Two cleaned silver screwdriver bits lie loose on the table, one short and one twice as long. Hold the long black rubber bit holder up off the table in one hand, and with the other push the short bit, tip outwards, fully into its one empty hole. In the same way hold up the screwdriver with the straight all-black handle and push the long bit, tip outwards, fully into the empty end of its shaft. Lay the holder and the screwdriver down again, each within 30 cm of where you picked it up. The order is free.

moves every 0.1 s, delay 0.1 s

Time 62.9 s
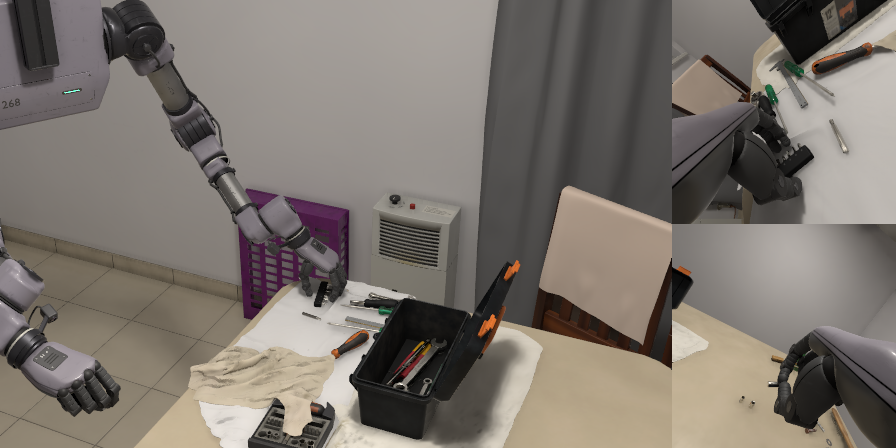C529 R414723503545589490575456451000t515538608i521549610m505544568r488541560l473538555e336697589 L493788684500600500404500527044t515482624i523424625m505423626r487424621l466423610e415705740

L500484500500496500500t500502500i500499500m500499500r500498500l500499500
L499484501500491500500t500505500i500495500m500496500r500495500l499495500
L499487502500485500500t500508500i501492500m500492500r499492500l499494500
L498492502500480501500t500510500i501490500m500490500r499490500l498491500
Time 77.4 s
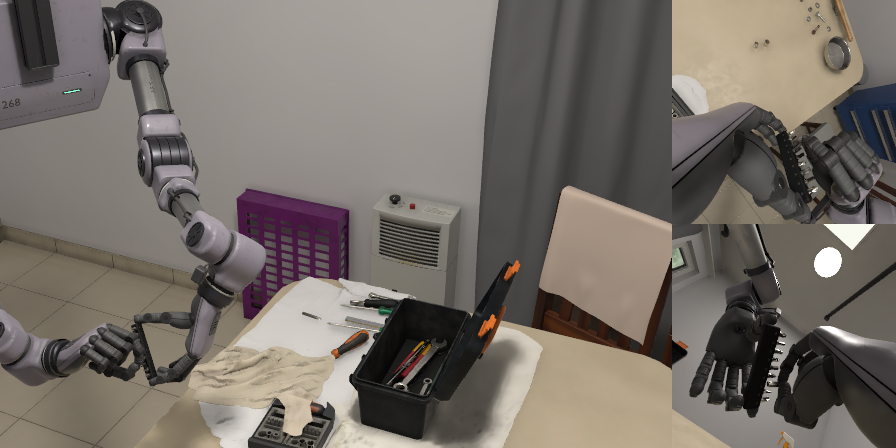C529 R420726533588531464531405492000t515538608i521549610m505544568r488541560l473538555e319712609 L422726545406534501471419551088t512508624i525400624m505409625r486413621l464413609e419676628

R501501503 Lt502491502
R501502503
R501502502
R501501502501501501500 L500500500499500499500
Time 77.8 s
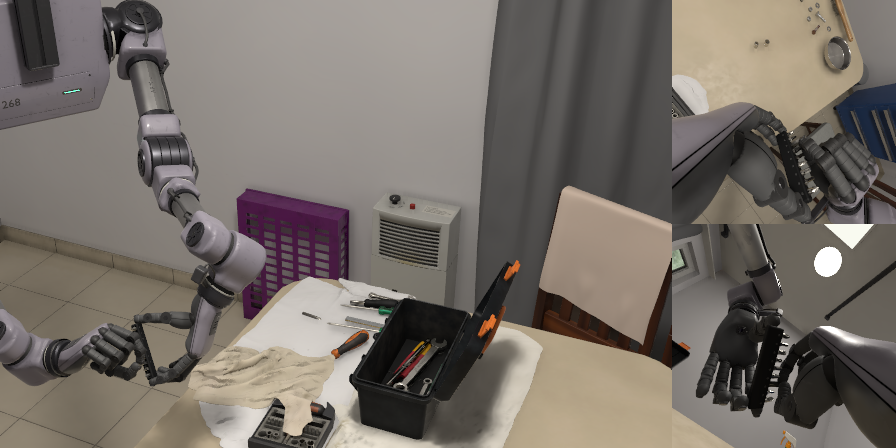C529 R421726534588531464531405492000t515538608i521549610m505544568r488541560l473538555e319713609 L422726545406534501471419551088t513508624i525400624m505409625r486413621l464413609e419676628

R501501502501502503500 L499499500499499498500
R501501502501502505500 L498499500499498497500
R501500501501502505500 L498499500499498497500
R501500501502503504500 L499499500499498497500
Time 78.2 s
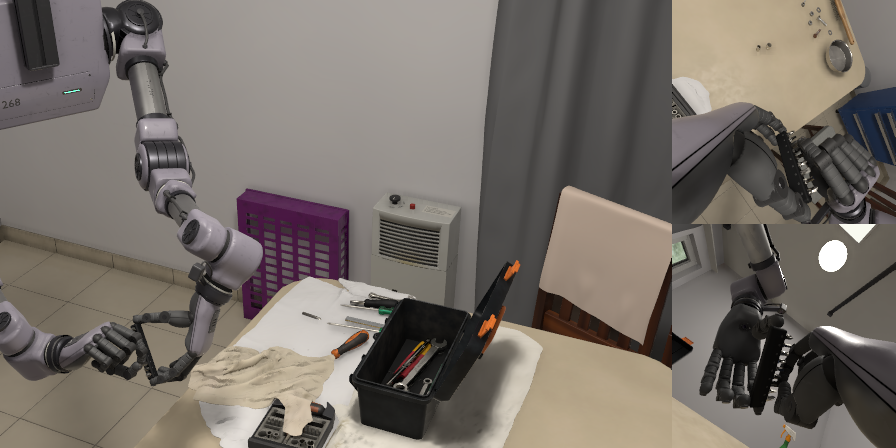C529 R421727535585537463536407490000t515538608i521549610m505544568r488541560l473538555e320714613 L421726545408538499467421551088t513508624i525400624m505409625r486413621l464413609e416680629

R501500501501503504500 L499499500498498497500
R501500501501503505500 L498499500498498497500
R500501500501503505500 L498499500499498497500
R500501500501503504500 L499499500499498497500
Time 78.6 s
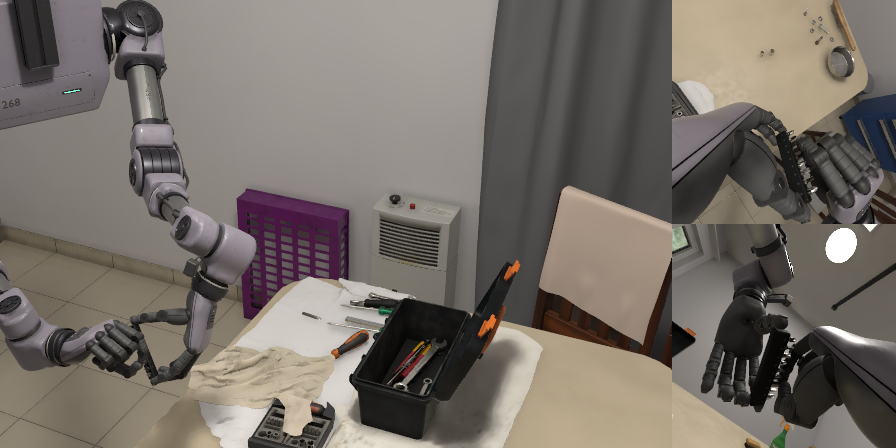C529 R421727535581543460541410487000t515538608i521549610m505544568r488541560l473538555e321714618 L421726545410543495461424552088t513508624i525400624m505409625r486413621l464413609e413684631

R501501501500501500500 L499499499500500499500t503490502
R501501501500499497500 L500500499501501502500
R500500501499497496500 L501499498501502503500
R500500501499497496500t501504498i500495497 L501499499500502503500
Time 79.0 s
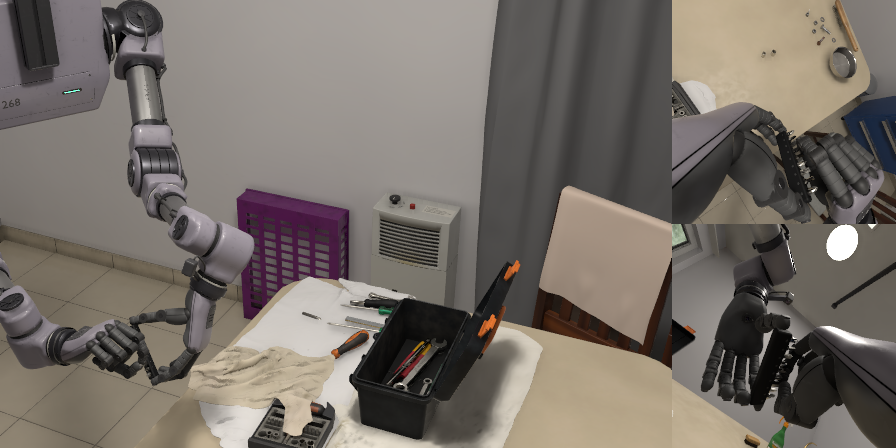C529 R421727535582541460540409487000t515538608i521549610m505544568r488541560l473538555e321714617 L421726545409542496462423551088t513508624i525400624m505409625r486413621l464413609e414683631

hold
L501500499500501501500t503491502i499510501
hold
hold
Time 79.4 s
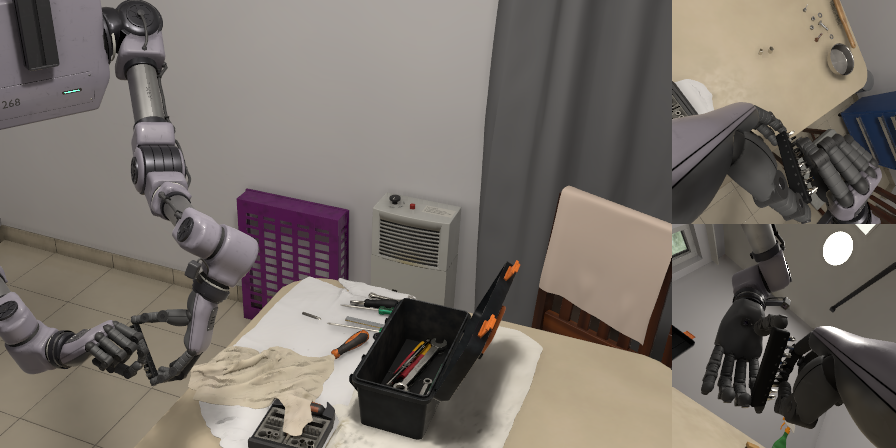C529 R421727535583539461538408488000t515538608i521549610m505544568r488541560l473538555e320714615 L421726545408540498465422552088t513508624i525400624m505410625r486413621l464413609e415682630

L500499500t502493502m500499500
Rt501503499i500496498 Li499509502
R500500500t500501499i500499499 Lt502494502
Rt500499500i500501500 Lt502492502
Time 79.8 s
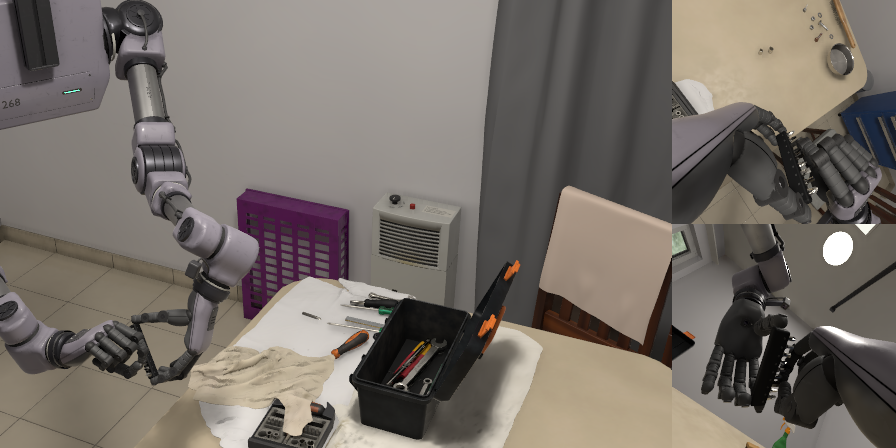C529 R421727535583539461538408488000t515538608i521549610m505544568r488541560l473538555e320714615 L421726545408540498465422552089t513509624i525400624m505410625r486413621l464413609e415682630

Lt502489502i499510501m500500501
Rt500499500i500501500 Lt502484503i499512501m500501500
Rt500498500i500501500 Lt502484503i499513502m500502500
Rt500496500i500503500 Lt502486503i499513502
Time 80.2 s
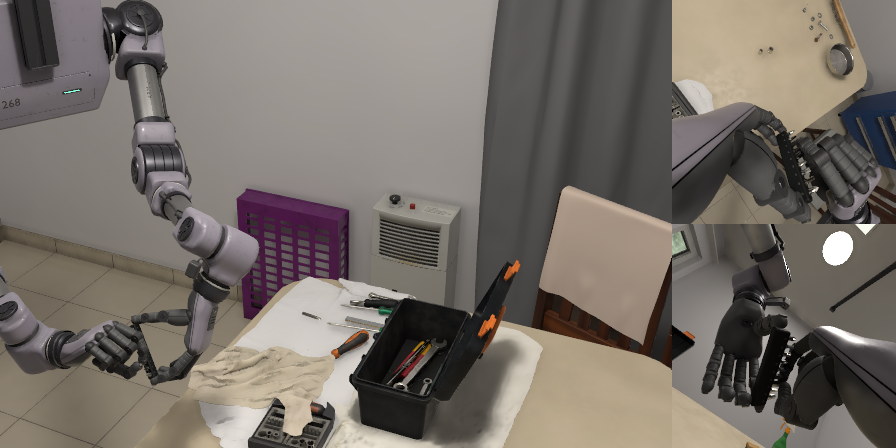C529 R421727535583539461538408488000t515537608i521551610m505544568r488541560l473538555e320714615 L421726545408540498465422552088t513508624i525400624m505410625r486413621l464413609e415682630

Rt500493500i501509500m500500502r500500502l500500501 Lt502488503i499512502m500501500
Rt500493500i501513499m500500504r500499504l500499503
Rt501496500i501509499m500500504r500499505l500499504
Ri500503500m500500504 Lt502483503i499514502
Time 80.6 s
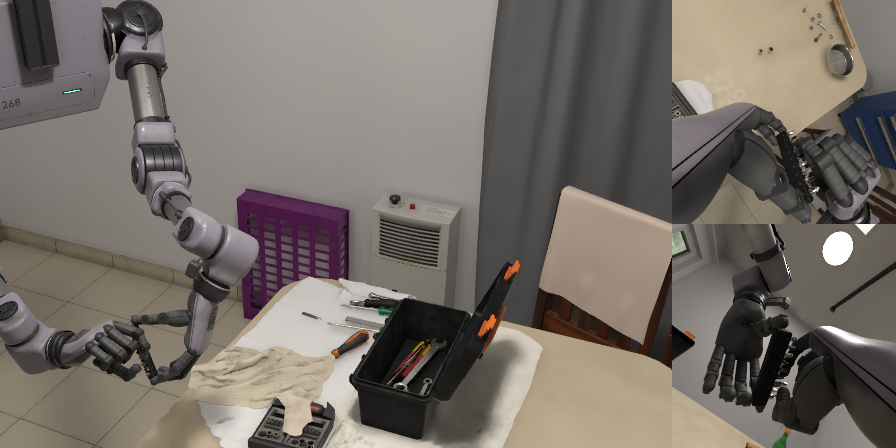C529 R421727535583539461538408488008t515530608i522563609m505544572r489540564l473537557e320714615 L421726545408540498465422552088t514508624i525400624m505410625r486413621l464413609e415682630

Rt500501500i500499500r500500502l500500502 Lt501482503i499515502m500502500
hold
R499499498i500499500r500500501 Li499516502
R498498496
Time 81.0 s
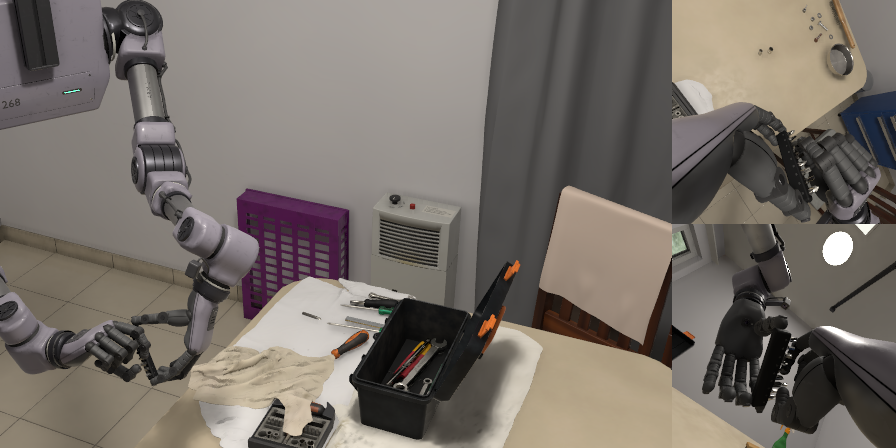C529 R421727535583539461538408488007t515531608i522562609m505544574r489540566l473537559e320714615 L421726545408540498465422552087t513507624i525400624m505410625r486413621l464413609e415682630

R497497493 Lt503484503
R497499491
R496504491
R496508493 Lt502484503i499515502
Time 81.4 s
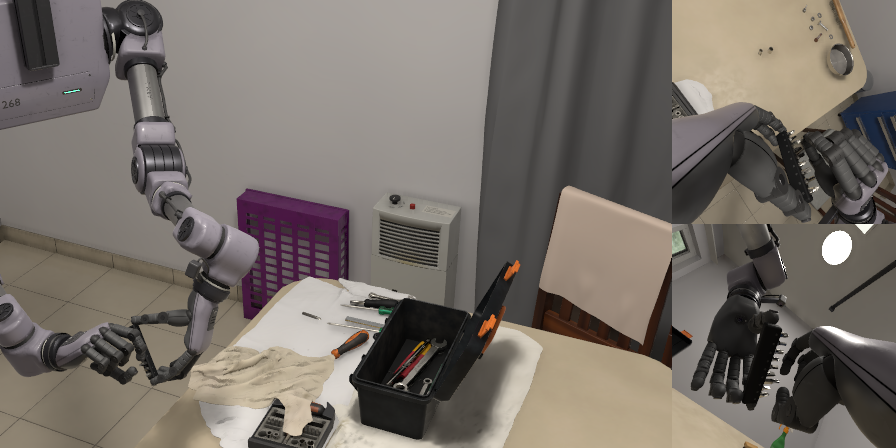C529 R420727531583539461538408488007t515531608i522562609m505544574r489540566l473537559e319713612 L421726545408540498465422552087t514507624i525400624m505410625r486413621l464413609e415682630

R496509495 Lm500501500
R496508497
R498505498 Lt501485503
hold
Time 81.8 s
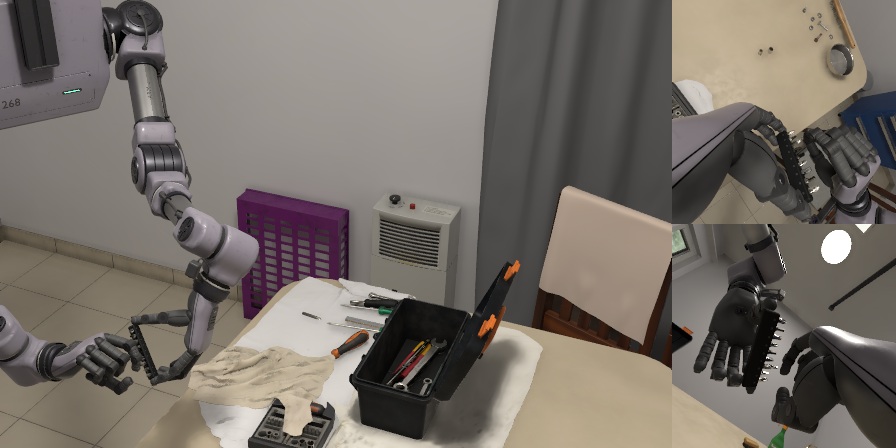C529 R418730530583539461538408488007t515531608i522562609m505544574r489540566l473537559e318713609 L421726545408540498465422552087t514507624i525400624m505410625r486413621l464413609e415682630

hold
R500499500 Lt501483503
Lt502482503i499516502m500502500
hold
R501498502
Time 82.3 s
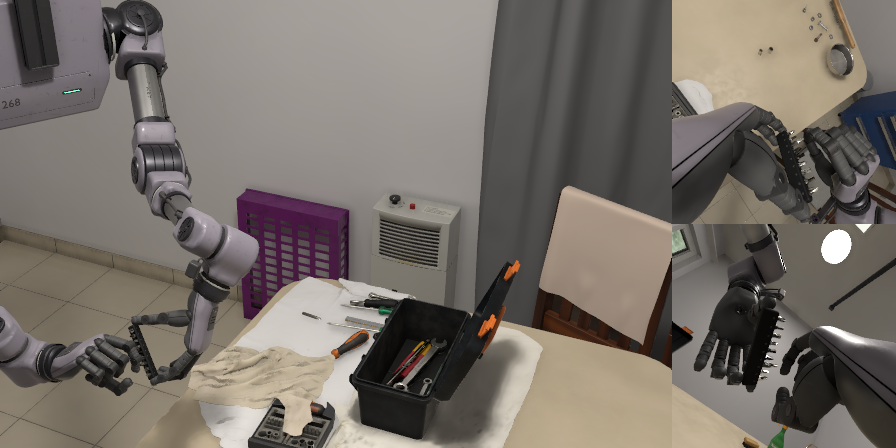C529 R418730530583539461538408488007t515531608i522562609m505544574r489540566l473537559e318713609 L421726545408540498465422552087t513507624i525400624m505410625r486413621l464413609e415682630

R502497503
R502499504
R502501503
R501502503 Lt502484503i499515502
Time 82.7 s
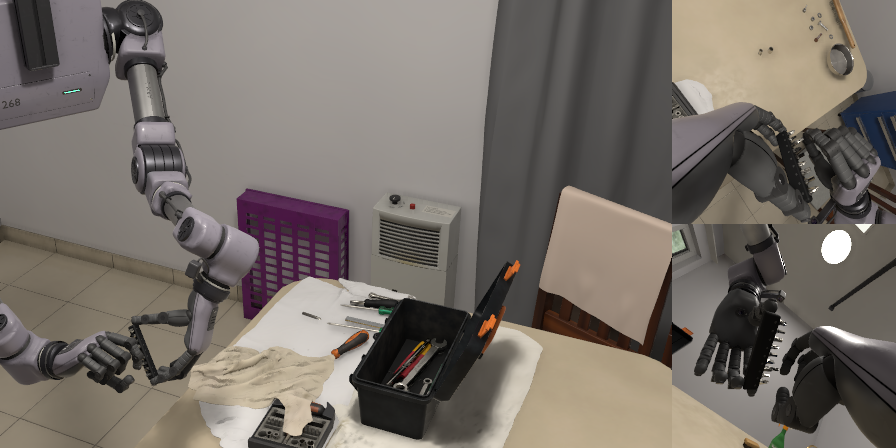C529 R419730531583539461538408488007t515531608i522562609m505544574r489540566l473537559e319713611 L421726545408540498465422552087t513507624i525400624m505410625r486413621l464413609e415682630

R501502503
R501502504
R501502504
R501503505
